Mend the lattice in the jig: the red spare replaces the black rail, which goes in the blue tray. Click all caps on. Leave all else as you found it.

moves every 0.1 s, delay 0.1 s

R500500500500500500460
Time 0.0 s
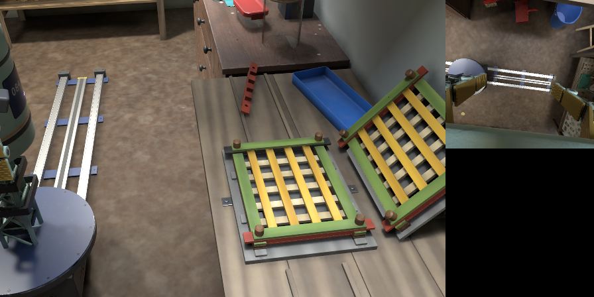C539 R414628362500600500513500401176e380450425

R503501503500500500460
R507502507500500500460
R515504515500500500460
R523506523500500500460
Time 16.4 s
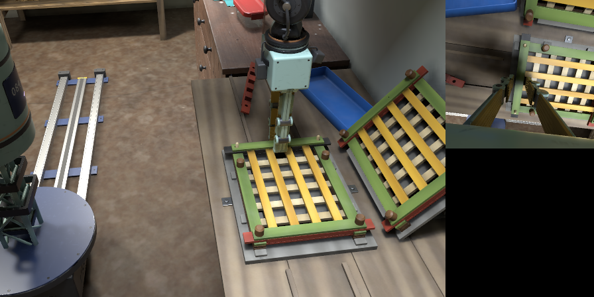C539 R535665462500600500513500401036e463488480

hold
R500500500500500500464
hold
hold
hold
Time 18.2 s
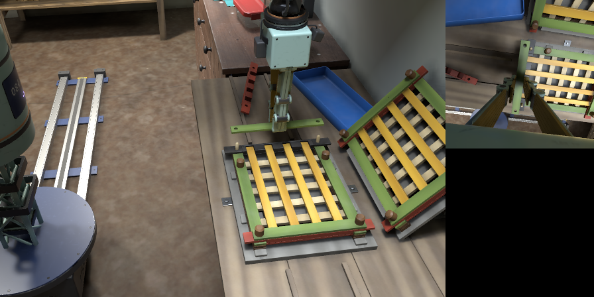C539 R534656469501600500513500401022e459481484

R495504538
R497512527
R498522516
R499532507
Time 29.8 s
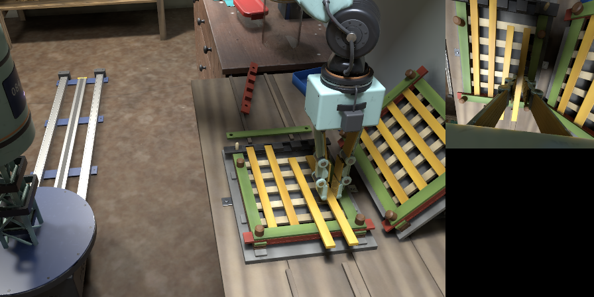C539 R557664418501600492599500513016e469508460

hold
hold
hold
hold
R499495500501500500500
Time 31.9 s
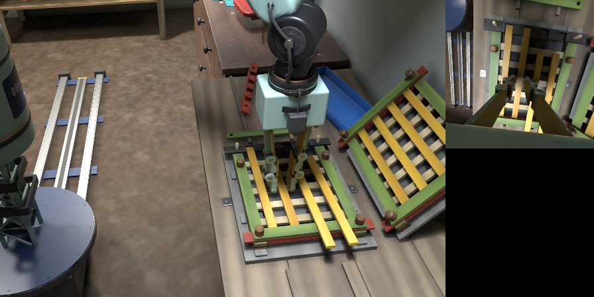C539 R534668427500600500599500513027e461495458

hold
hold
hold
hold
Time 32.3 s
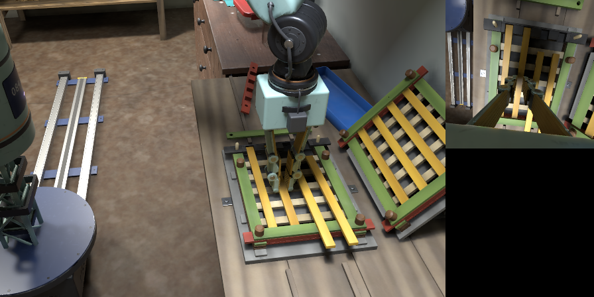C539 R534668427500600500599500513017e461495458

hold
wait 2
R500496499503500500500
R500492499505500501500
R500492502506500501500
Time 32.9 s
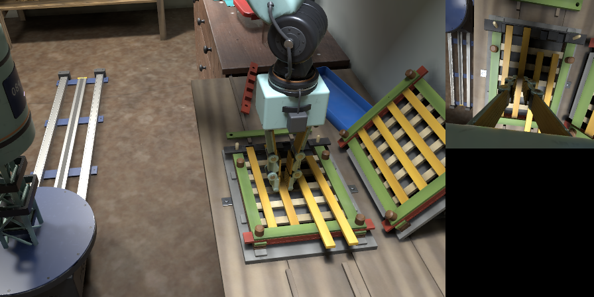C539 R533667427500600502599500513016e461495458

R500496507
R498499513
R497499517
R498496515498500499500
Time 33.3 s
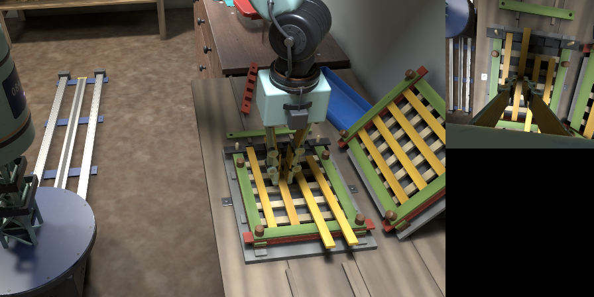C539 R533665431499600506599500513016e460494457

R499493510496500500500
R500490503495500500500
R501491495494500500500
R502495484496500500500
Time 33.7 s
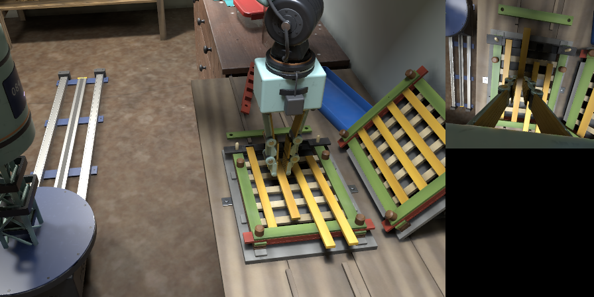C539 R533662434500600500599500513016e459490463

R503500475497500500500
R503502470498500500500
R504503470497500499500
R503505475497500499500
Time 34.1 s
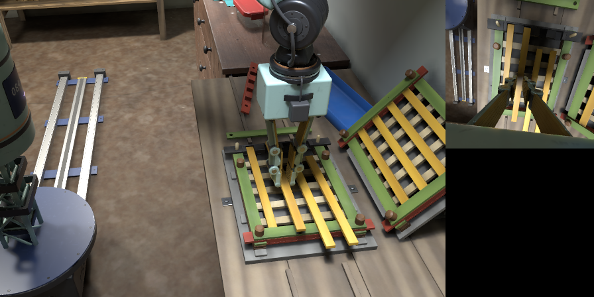C539 R534662424500600497599500513016e459491460

R503507482496500499500
R502507487496500499500
R501505490496500499500
R501503494
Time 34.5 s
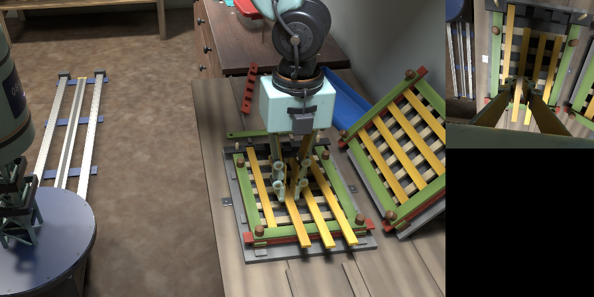C539 R535664416501600493599500513016e460495456

R500501498499500500510
hold
hold
hold
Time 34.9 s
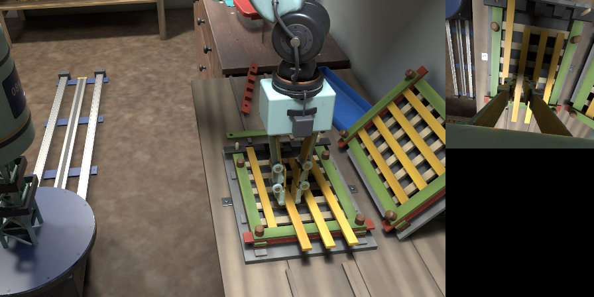C539 R535665415501600491599500513026e460495456

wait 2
R500495500501500500500
R498490501502500500494
R493489505503500500500
R487494511503500501500
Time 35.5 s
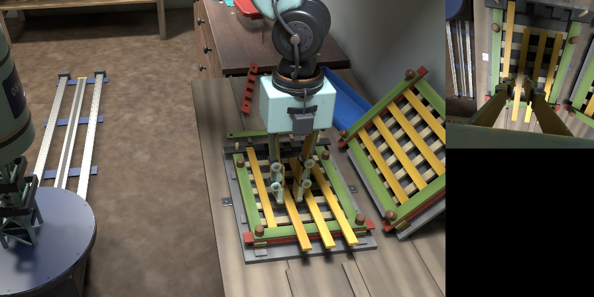C539 R535663415501600493599500513027e459494456

R479498518504500501500
R475499522504500501500
R477501520504500501500
R484505514
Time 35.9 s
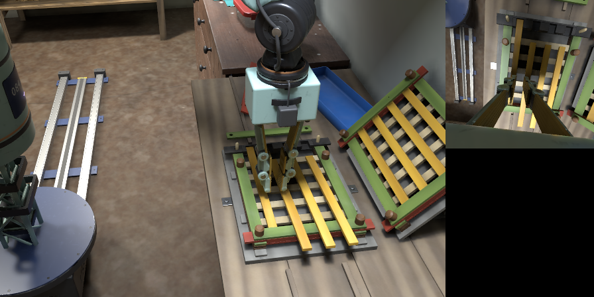C539 R527661422501600497599499513021e455488457

R491511507502500501500
R497515502
R501514500
R501508500
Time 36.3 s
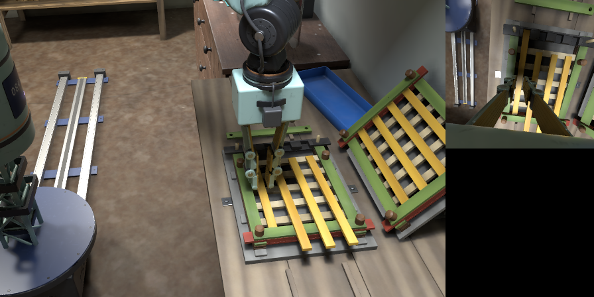C539 R522665426501600499599499513021e455488457

R501503500
R501502500
hold
hold
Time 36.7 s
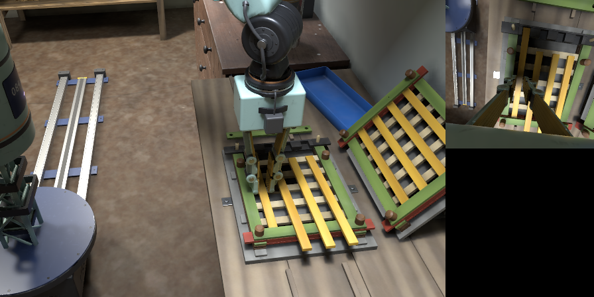C539 R523667426500600500599500513021e457490457

R500501500500500500479
hold
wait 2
R500500500
hold
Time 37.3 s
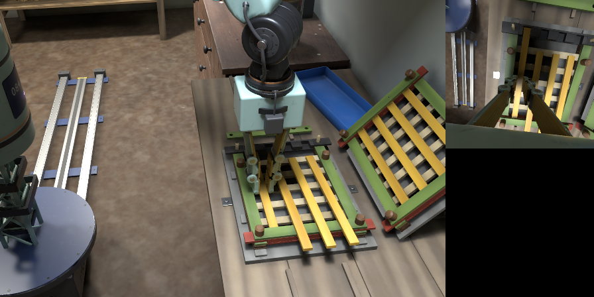C539 R523668426500600500599500513017e457490456

hold
hold
R500496499503500500500
R500492499506500501500
R500492502506500501500
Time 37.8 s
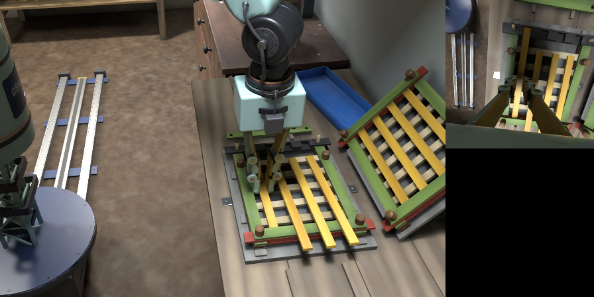C539 R523667426500600502599500513016e456490456

R500496507
R498499513
R498499517
R498496516498500499500
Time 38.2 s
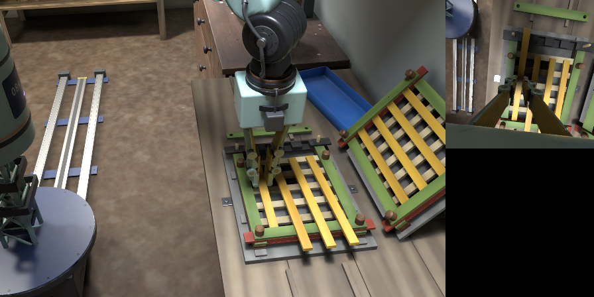C539 R522665429499600506599500513016e456489455

R499492511496500500500
R499490502495500500500
R501491495495500500500
R502495484496500500500
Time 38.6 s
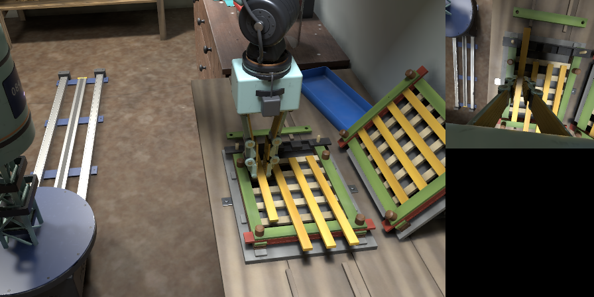C539 R522662433500600500599500513016e455485461

R503498475497500500500
R504503470498500500500
R504504470497500499500
R503505475496500499500
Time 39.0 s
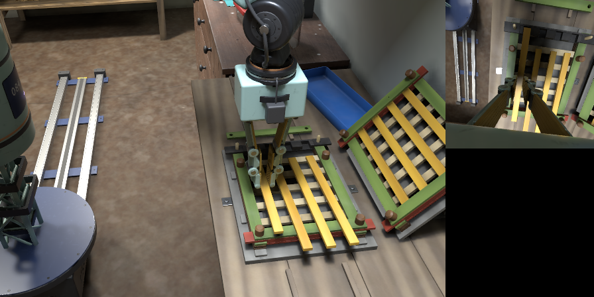C539 R523662422500600497599500513016e454486458

R502506481496500499500
R502506487496500499500
R502506490
R501503494498500500500
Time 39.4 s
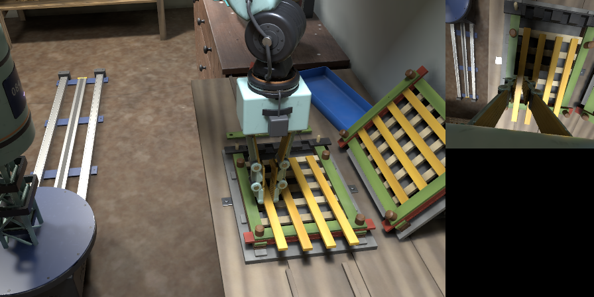C539 R524664415501600493599500513016e455489454

R500502498498500500510
R499500501
hold
hold
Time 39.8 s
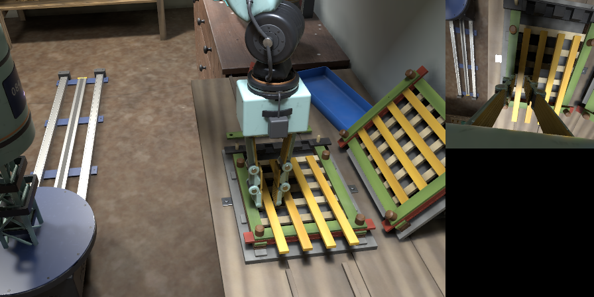C539 R524665414501600491599500513027e455490454

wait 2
R500494500501500500500
R500489501502501500508
R501486503502503500500
R502489508502508500500
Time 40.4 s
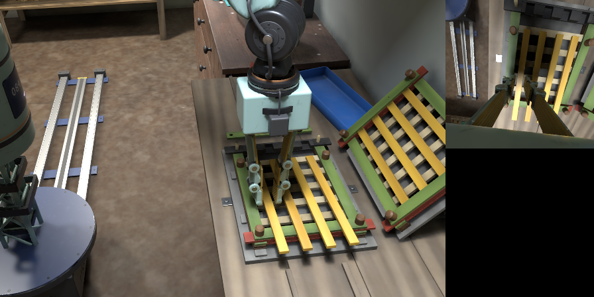C539 R524662414501600492599500513027e454488454

R504493516502515499500
R505497524502522499500
R506501531502528499500
R507501534502531499500
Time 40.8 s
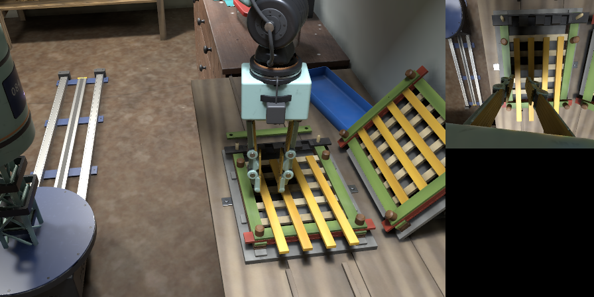C539 R526659420501600494600498492035e454486457

R507500534502532499500
R508500535502532499500
R508500535502532499500
R508500535502533499500
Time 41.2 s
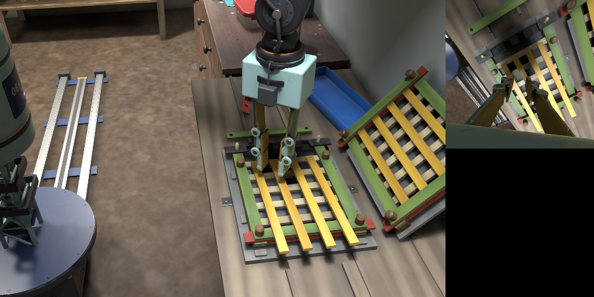C539 R529659435501600496585497447035e457485466

R507500534502533499500
R507500535503532500500
R508500534503531500500
R508500532502529500500
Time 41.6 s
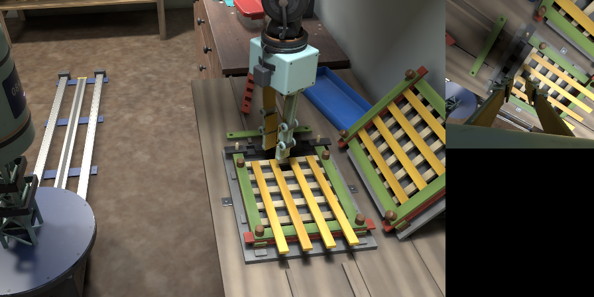C539 R532659450500600497550498414035e459484474

R506502525502524500500
R504505518502517499500
R502513509502509499500
R500519505501504500500
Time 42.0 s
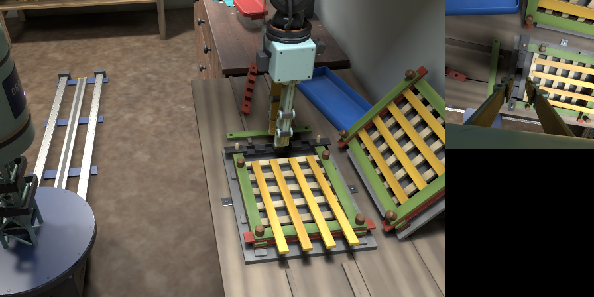C539 R535660461500600499516499401035e461485480

R500519501
R501514500
R500507500
R500503500500499499465
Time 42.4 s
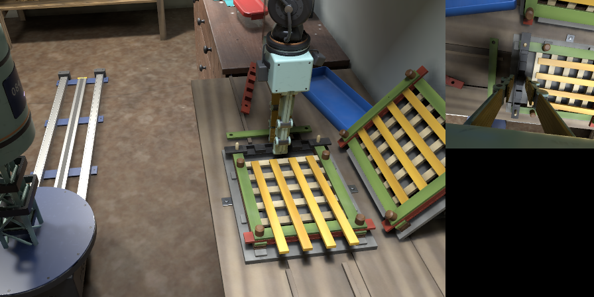C539 R535667462499600500513500401035e465490480

hold
R500499500500500500500
hold
hold
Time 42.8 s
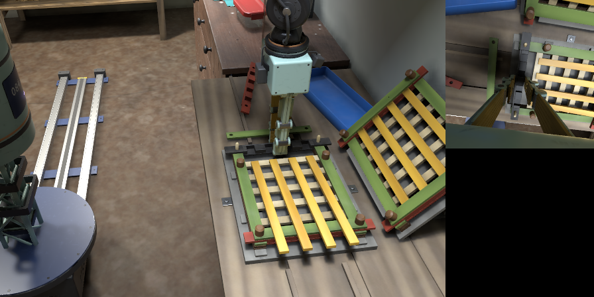C539 R535668462500600500513500401024e465490480

hold
hold
hold
R500495500
R500489500
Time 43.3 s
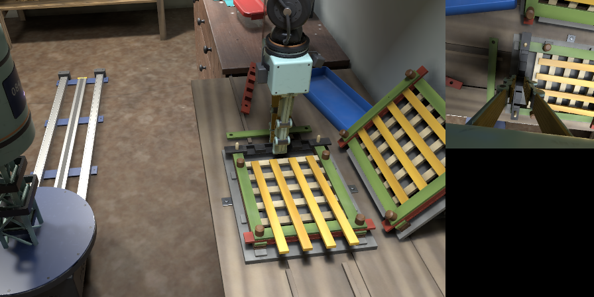C539 R535668462500600500513500401022e465490480

R500481500
R500478500
R501477503500497500500
R502480507500493501500
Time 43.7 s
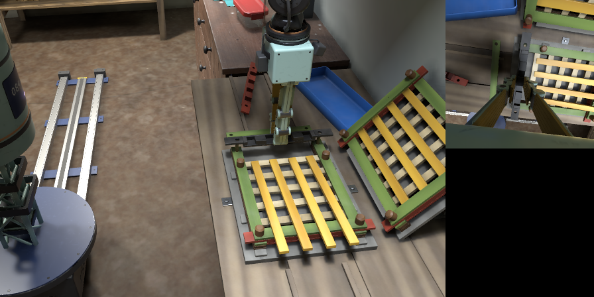C539 R535660462501600500514499401022e462485480

R505488514500487501500
R507495520500480501500
R509500527500473500500
R509500531500469500500
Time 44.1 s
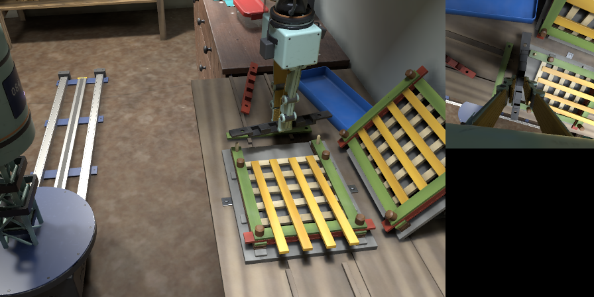C539 R537656468500600499537500407022e461482485

R510499533501468499500
R510500533501467500500
R510500533501467500500
R511500533501467500500
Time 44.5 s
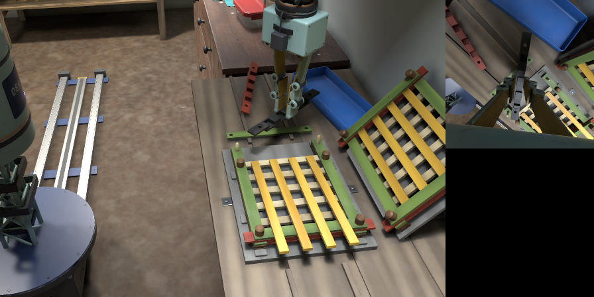C539 R541655482500600499576500435022e463483493

R510500533501468499500
R510500533501468499500
R510500533501467499500
R511500533501467500500
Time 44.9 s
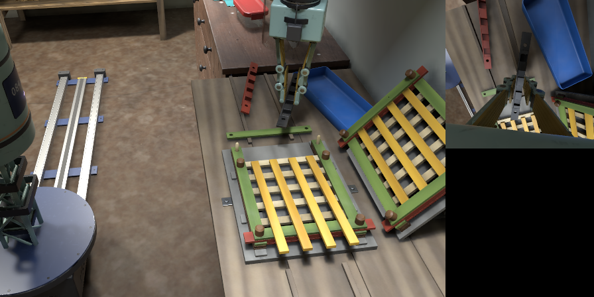C539 R546655496500600500598500478022e465484502

R514501532501469500500
R518500531501471500500
R527500527501476499500
R536500523501483499500
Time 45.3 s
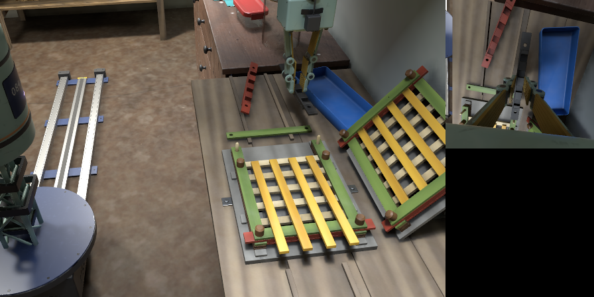C539 R552655510499600500597501523022e468488510

R545501517500491499500
R551501512500496499500
R549501509
R542504507
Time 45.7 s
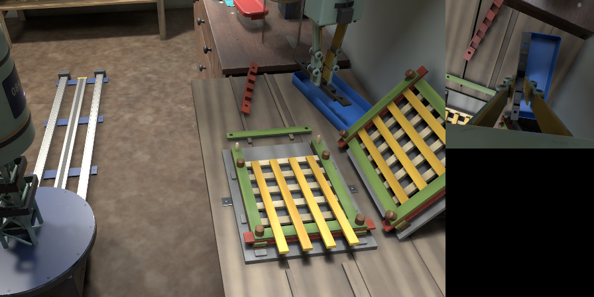C539 R571655517498600499593502536022e475500515

R530510504
R519516502
R509518501
R502516500
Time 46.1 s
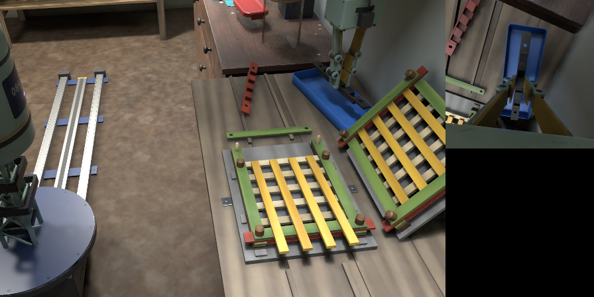C539 R583660519498600500593502536022e482514517

R500508499
R499503499
hold
hold
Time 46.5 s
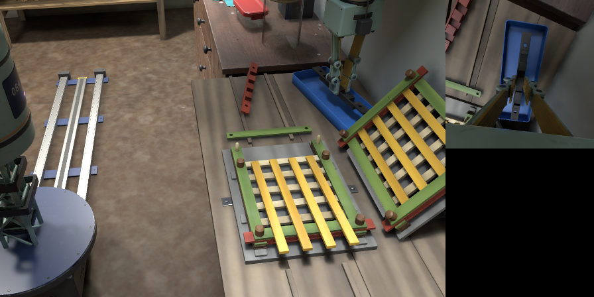C539 R583663519500600500593500536022e483516517

R500504500
R500510500
R500518500
R500522499
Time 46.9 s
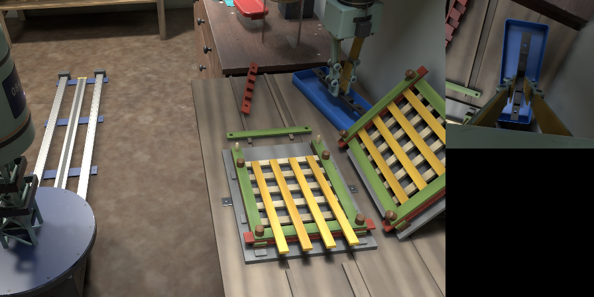C539 R583666519500600500594500535022e483517517

R500519499
R500512500
R500506500
R500502500500500500512
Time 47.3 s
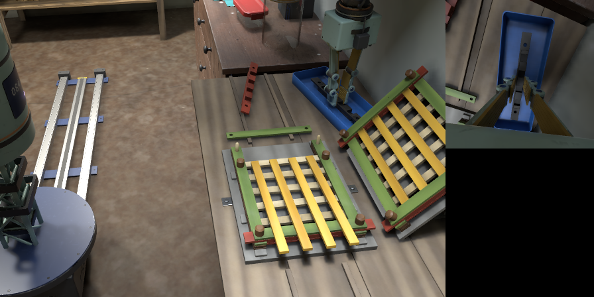C539 R583673519500600500594500535022e485522517

R500500500
hold
hold
hold
hold
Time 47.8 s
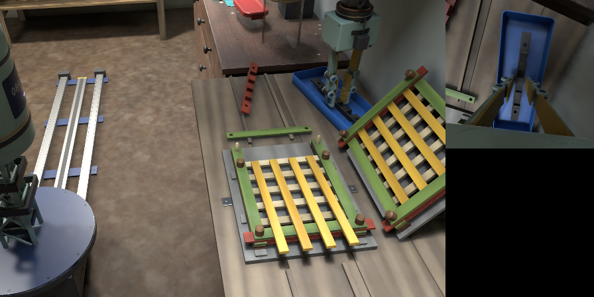C539 R583673519500600500594500535035e485522517

R500495500501500501500
R500488500501500503500
R500479500502500506500
R498474501502500508503
R493478501502502508500
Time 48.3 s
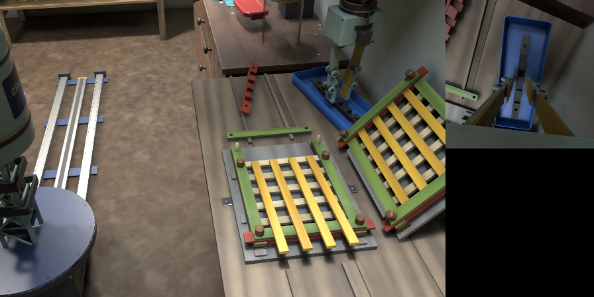C539 R583668519496600501593503535035e485522516

R487486504501504507500
R476495508501506506500
R465498512501508506500
R456499513500511507500
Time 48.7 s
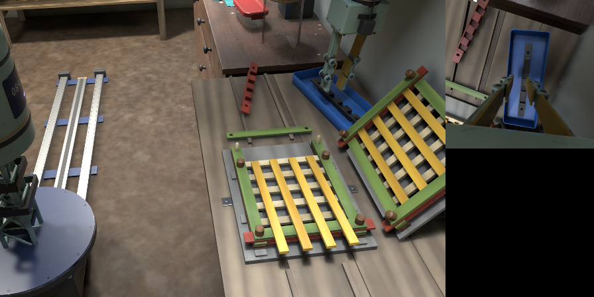C539 R577662520487599504594511531038e485521516

R452499515499512509500
R449500516499513510500
R449499516499513510500
R449500516499512510500
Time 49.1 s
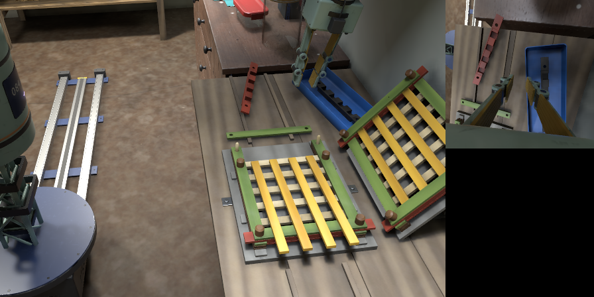C539 R557662527479598506597520514038e480510518

R450500517499512510500
R453500516499512510500
R457500513499511509500
R467505510499508508500
